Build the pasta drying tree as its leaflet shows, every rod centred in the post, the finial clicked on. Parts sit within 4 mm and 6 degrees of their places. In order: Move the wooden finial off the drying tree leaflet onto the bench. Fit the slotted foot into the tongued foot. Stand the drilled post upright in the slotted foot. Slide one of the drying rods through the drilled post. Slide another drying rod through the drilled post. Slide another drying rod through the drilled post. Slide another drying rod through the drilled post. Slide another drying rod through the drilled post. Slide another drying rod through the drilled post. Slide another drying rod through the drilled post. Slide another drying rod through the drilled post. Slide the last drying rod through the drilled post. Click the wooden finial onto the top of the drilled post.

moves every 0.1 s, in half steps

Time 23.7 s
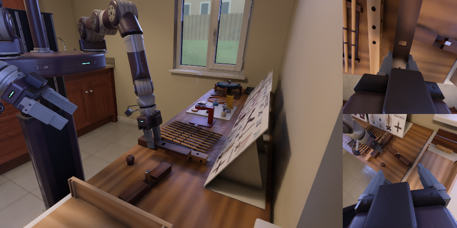C522 R438549363573566519526500403094e382446372 L486599410517598491451501413039e457480440

L458492393498512499500
L460496398498512499500
L465496408496512499500
L472496425496510499500
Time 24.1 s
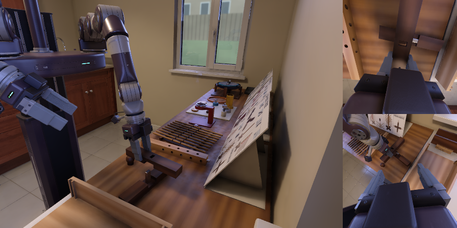C522 R438550362573566519526500403094e382446372 L478599390517598489444501417039e447485431

L480496447496506499500
L486498466498504499500
hold
hold
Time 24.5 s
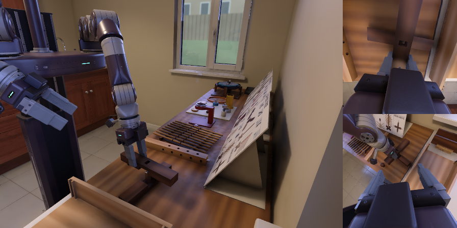C522 R438550363573566519526500403094e382446372 L476599383516598489442500419039e444489429

hold
L499496502499500497500
L499496502
L499504502
